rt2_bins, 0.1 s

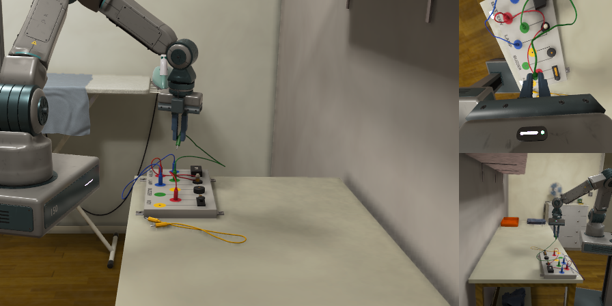R 359 310 193, -4 8 -100, 100 4 -4, 10. Camera 747 -1270 605, -15 95 -27, 99 17 4

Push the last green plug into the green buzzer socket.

0 122 124 123 143 129 130 255
